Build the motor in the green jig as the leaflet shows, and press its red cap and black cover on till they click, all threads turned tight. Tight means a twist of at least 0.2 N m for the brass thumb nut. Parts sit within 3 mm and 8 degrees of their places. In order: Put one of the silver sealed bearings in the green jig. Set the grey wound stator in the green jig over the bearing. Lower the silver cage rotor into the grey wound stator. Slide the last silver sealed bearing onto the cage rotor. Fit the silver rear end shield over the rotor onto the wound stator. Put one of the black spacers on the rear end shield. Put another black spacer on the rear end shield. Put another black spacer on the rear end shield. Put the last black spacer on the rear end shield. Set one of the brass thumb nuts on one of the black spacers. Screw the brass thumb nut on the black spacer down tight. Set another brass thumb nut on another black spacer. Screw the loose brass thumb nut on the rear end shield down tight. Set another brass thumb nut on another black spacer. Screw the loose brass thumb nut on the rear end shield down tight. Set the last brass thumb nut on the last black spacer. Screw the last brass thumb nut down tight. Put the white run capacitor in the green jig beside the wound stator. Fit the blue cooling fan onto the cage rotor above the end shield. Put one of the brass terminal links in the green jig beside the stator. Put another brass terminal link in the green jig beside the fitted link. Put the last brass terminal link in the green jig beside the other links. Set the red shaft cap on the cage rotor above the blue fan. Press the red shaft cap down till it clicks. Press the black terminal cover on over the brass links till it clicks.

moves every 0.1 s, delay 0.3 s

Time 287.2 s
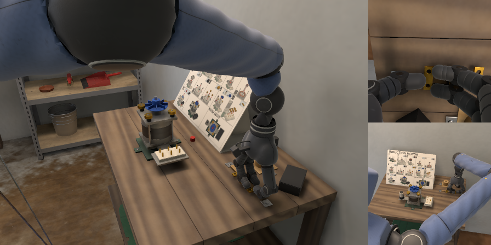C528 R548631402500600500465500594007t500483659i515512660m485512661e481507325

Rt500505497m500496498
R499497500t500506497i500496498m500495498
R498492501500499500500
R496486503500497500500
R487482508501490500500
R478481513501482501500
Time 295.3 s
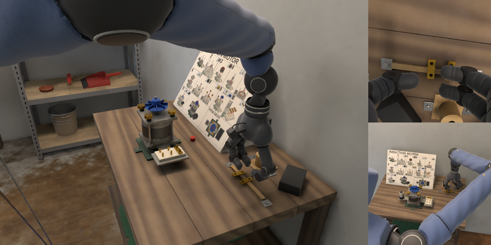C528 R545622410500600500455500589029t500473658i515525660m485525660e481502329

hold
R498504501t500507500i500495500m500495500
R497510502
R497515502i500495500m500495500
R497517502t500503500i500495500m500495500
R498513501i500495500m500495500
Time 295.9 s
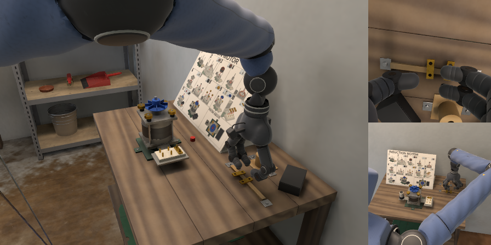C528 R545623411500600500455500589027t500475658i515524660m485524660e481502329

R499507500t500502500i500495500m500495500
Rt500503500i500495500m500495500
Rt500504500i500495500m500495500
Rt500504500i500495500m500495500
Rt500501500i500498500m500495500
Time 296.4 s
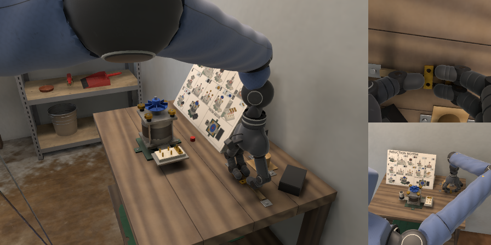C528 R544631411500600500455500589012t500481659i515516660m485516660e482507330

Rt500501499i500499499m500499499
Rt500503497i500497498m500498498
Rt500505496i500496497m500497497
hold
R498497501500499500500t500506497i500495498m500496498
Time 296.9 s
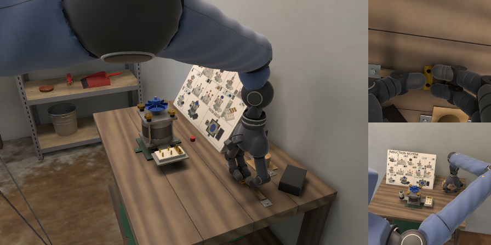C528 R544631411500600500455500589007t500483660i515512661m485512661e482507330

R498492501
R496487502500498500500
R487482505500491500500e497488500
R478479508500484500500
R469478512501477501500
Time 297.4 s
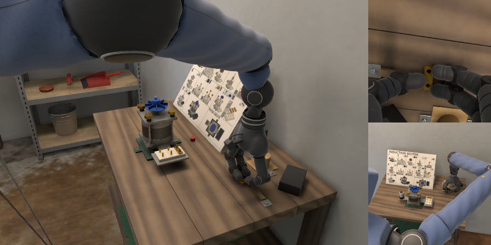C528 R544630411500600500454500589007t500483659i515512660m485512660e482506330

R463480515501472502500
R461483516501470502500e495485500
R461485516501470502500e496486502
R461486516501470502500e497487503
R461487516501470502500e497487504
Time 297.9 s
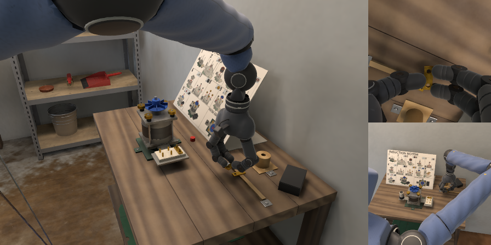C528 R531620416499600501427499568007t500483659i515512661m485512660e479498327

R461490516500471503500e498488507
R461491516500471503500
R461493516500471503500
R463495515500472502500
R468498513500475502500e501493513
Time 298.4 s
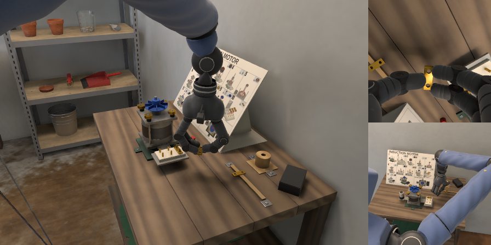C528 R510614424496600501401496517007t500483659i515512661m485512660e477489329

R474502510500480502500e502496512
R483505507500488502500e503501508
R490506504500494501500
hold
hold
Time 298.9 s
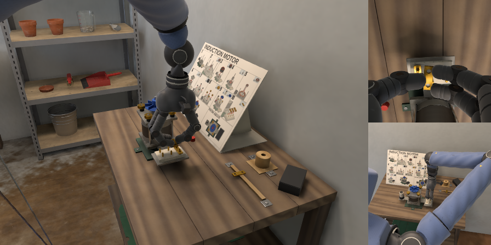C528 R491613431493600497406493467007t500483659i515512661m485512660e477484336

R499498501500500500500
hold
R499499501
R499501501
R500503501499501499500
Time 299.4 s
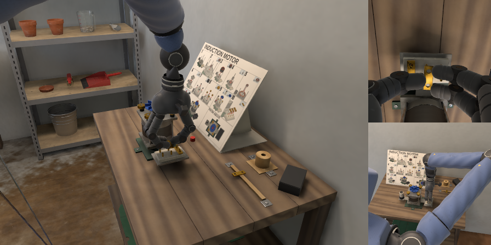C528 R489615432493600497408492462007t500483659i515512661m485512660e477484338

R500504501
R499504501
R499504500
R499504500
R498504500
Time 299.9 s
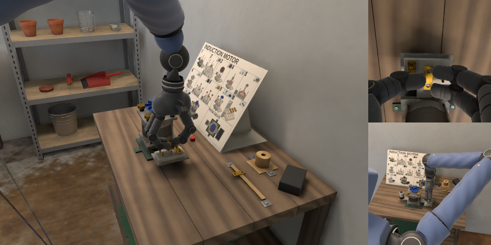C528 R490616433493600496407492463007t500483659i515512661m485512660e478485339

R498504501
R499502501
hold
hold
Rt500504498i500496498m500497499
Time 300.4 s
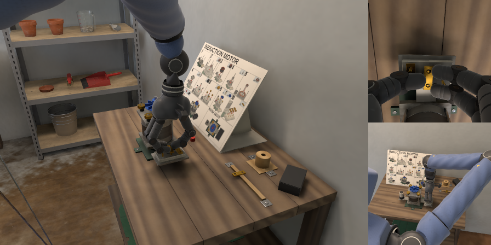C528 R489619432493600496407492463007t500483659i515512661m485512660e479487339

R499498500t500501499i500499499m500499499
R499497500t500499500i500501500m500501500
Rt500498500i500502500m500503500
R499495501t500496500i500504500m500504500
R499491501i500507500m500506500
R498489501i500505500
R498490501
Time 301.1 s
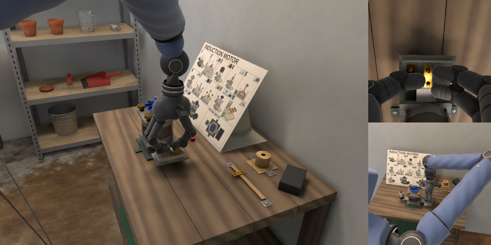C528 R490619432493600496407492463009t500482659i515513661m485514660e479487339

R499493501
hold
hold
hold
R500493500500501500500t500494500i500506500m500506500
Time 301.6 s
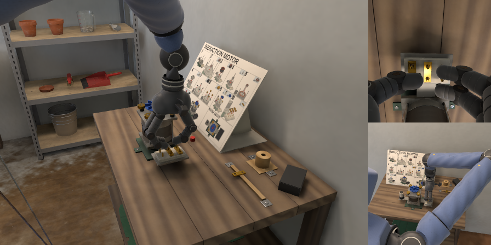C528 R490615432493600496407493463017t500479659i515519661m485519660e478485338

R503489499500504500500
R511489497500511499500
R520493495500518499500e499503492
R527497493500525499500i500501499e500507490
R531500492500529498500e501511489
R533503491500530498500e503514490
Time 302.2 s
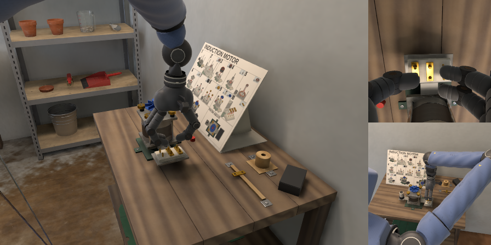C528 R492612432493600497405493471028t500474659i515524661m485524660e477484336

R534504491500531498500e503513492
R533505491500531498500
R532506491499530497500
R533506491499530497500
R533507491499531498500
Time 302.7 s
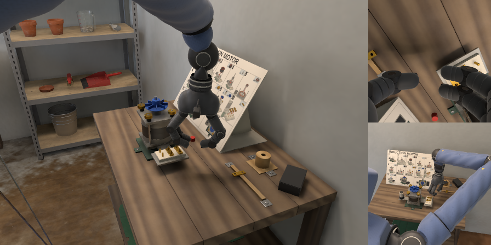C528 R510613427495600501403494525029t500473659i515525660m485525660e477489332

R533508491499531498500e506514504
R532509492498529498500
R527508493498525498500
R522508495499521498500
R515506497499514498500
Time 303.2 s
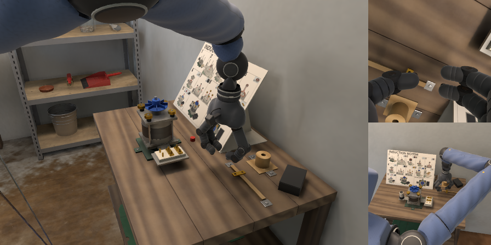C528 R530618422498600502434497575029t500473659i515525660m485525660e480496331

R508504498499508499500
R502501500500504499500
hold
hold
R499499500
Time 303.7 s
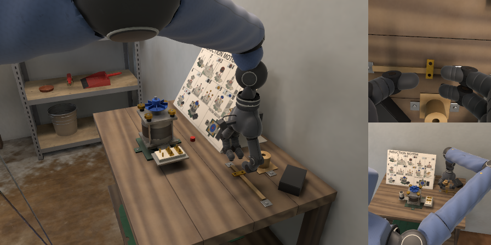C528 R541622419499600500464500593029t500473659i515525660m485525660e483502334

hold
hold
R497504501500499500500t500506500i500495500m500495500
R496510502
R496514502m500495500
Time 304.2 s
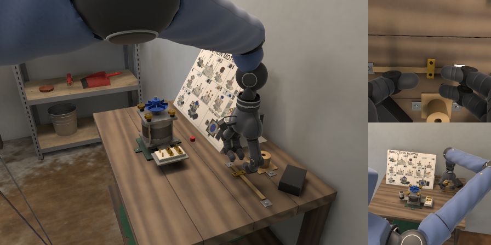C528 R541623419500600500465500594029t500473659i515525660m485525660e483502334

R498515502t500503500i500495500m500495500e503508504
R498513501500499500500t500502500i500495500m500495500
R498507501t500503500i500495500m500495500
Rt500504500i500495500m500495500
R499499500t500504500i500495501m500495500
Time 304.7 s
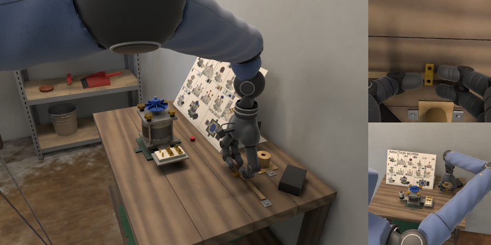C528 R541629419500600500464500593018t500479659i515520660m485519660e483505334

Rt500504500i500495501m500495500
Rt500504500i500495500m500495500
Rt500501499i500499499m500499499
Rt500503497i500498498m500498498
Rt500505496i500497497m500496497
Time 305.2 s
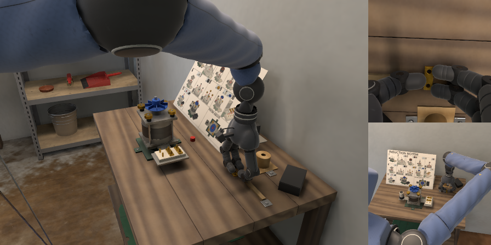C528 R540631419500600500463500593007t500483659i515513661m485513661e484506335

Ri500496497
R498497501
R498492501
R496486501500498500500
R486481503500490500500
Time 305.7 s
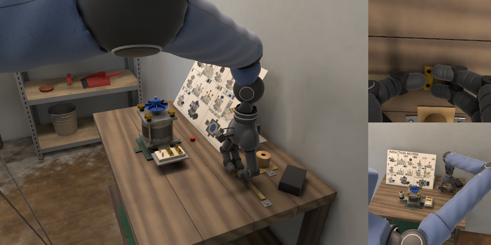C528 R540631419500600500463500593007t500483659i515512660m485512660e484506335

R475478505500481500500
R467478507500474500500
R462481508500471500500e493482495
R460484508500469500500e493482496
R459486507499469501500e494485496
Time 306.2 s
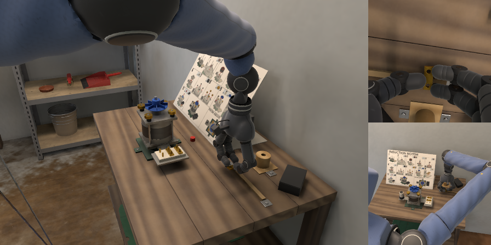C528 R535624420500600500449500586007t500483659i515512660m485512660e482501332

R459488507500469501500e494486497
R460488508500468501500e495488498
R460489508500469501500e496491499
R460491509500469501500e496490501
R460493509500469501500e497491502
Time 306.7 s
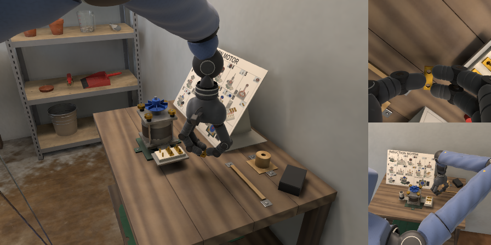C528 R513616424501600500410501543007t500483659i515512660m485512660e477491329

R462495508500470501500e498493503
R466499506500474501500e499496503
R473502505500480501500e500499503
R482504504500486501500
R489505503500492501500
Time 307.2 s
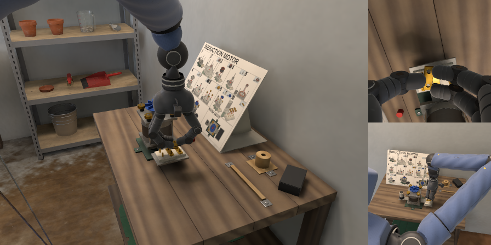C528 R492612428501600500401501484007t500483659i515512660m485512660e475484330

R495503502
hold
R498499500500500500500
hold
hold
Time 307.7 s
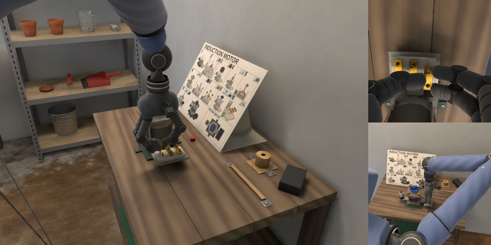C528 R483615430500600500408500462007t500483659i515512660m485512660e475484332

hold
R500500501
R500502500498500499500
R500504500
R499504501
R499504500
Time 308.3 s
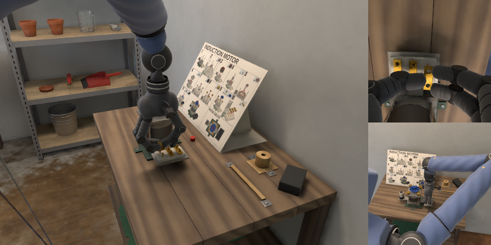C528 R483615430500600500408500462007t500483659i515512660m485512660e476484332

R499504500
R499504501
R499504501
R499498501
R499497500
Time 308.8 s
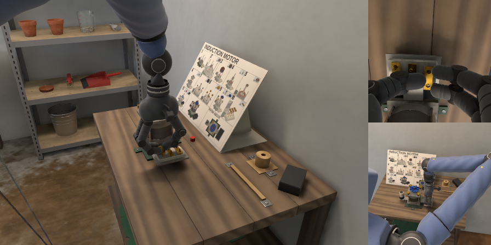C528 R483618429501600498408500462007t500483659i515512660m485512660e477485334

hold
hold
hold
hold
R499499502498500497500
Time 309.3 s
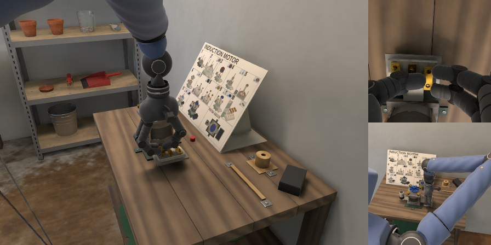C528 R483618429501600498408500462007t500483659i515512660m485512660e477486334

R499500502497500495500
hold
R498500501499500499500
R497500500
R497499500
hold
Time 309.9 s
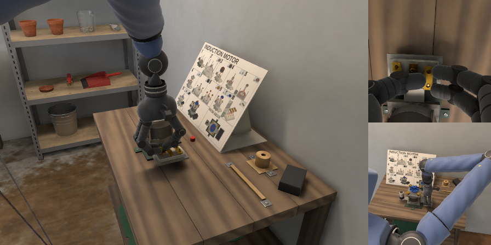C528 R483619430505600496408503462007t500483659i515512660m485512660e477485337

R498499499
R499499499
R500499499
R500499500
R500499501
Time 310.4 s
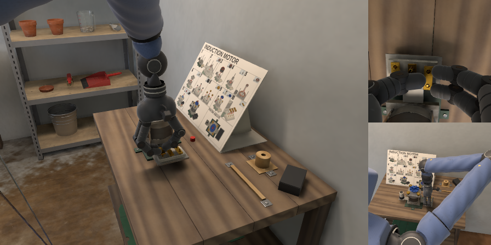C528 R483619430505600496408503462007t500483659i515512660m485512660e477485337

Ri500497499
hold
R498499501
hold
hold
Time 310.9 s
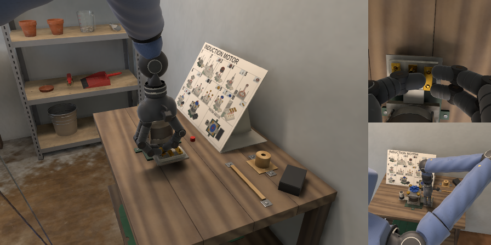C528 R484619429505600495408503462007t500483659i515512660m485512660e477485337

hold
hold
R499500501
hold
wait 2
Rt500503499i500498500m500498499
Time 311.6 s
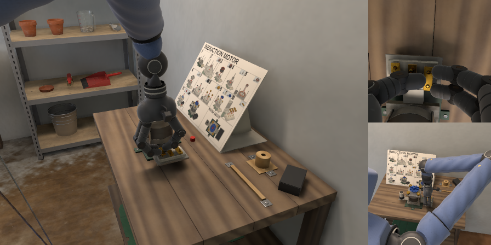C528 R483620430505600495408503462007t500483659i515512660m485512660e478485337

R498498500t500499500i500499500m500499500
Rt500498500i500502500m500502500
R499497501t500497500i500503500m500503500
R499494501t500496500i500507500m500507500
R499491501t500498500
R499490500
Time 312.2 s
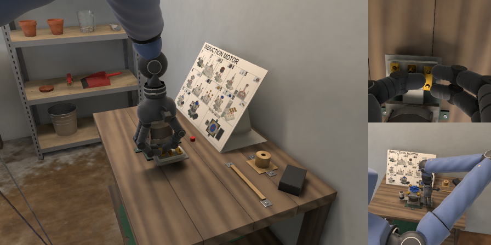C528 R483620429505600495408503462007t500482659i515512660m485512660e478485337

R499490500
R499493501
hold
hold
hold
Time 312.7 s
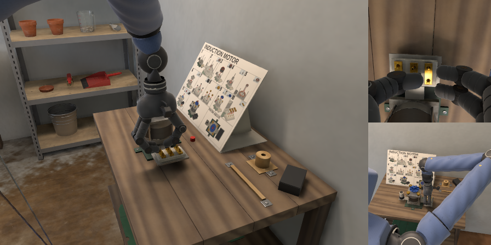C528 R483616429505600496408503462017t500479659i515519660m485519660e476483336

R498499500
hold
R498499500
hold
hold
R501494501500499500500t500497500i500503500m500503500
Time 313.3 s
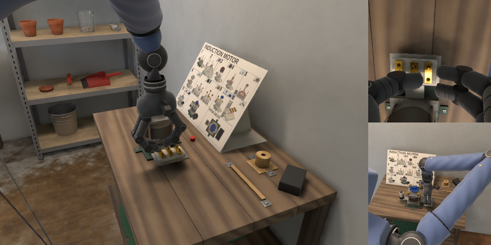C528 R483615429505600495408503462017t500479659i515519660m485519660e476483336

R504490504500497500500t500493500i500507500m500507500
R512490512500491500500e500495507
R522493521501484501500e502496515
R530499529501478501500
R533503534501474501500
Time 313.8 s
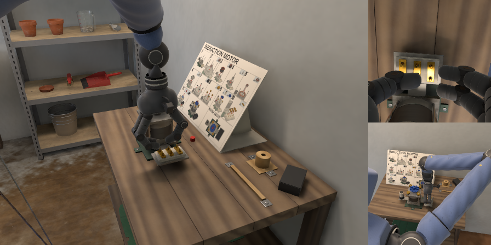C528 R485613431505600496409503458026t500475659i515523660m485523660e476482336

R533507536501472502500
R531509537501472502500e509507537
R527511539501472501500e508507541
R522513540501474501500e507508542
R512514536501479501500
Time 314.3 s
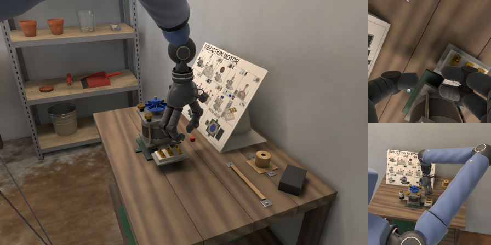C528 R502615448502600499438500422031t500472659i515526661m485526661e479482351

R502512530501485500500
R495508519501492499500
R493504511501497499500
R495501504
hold
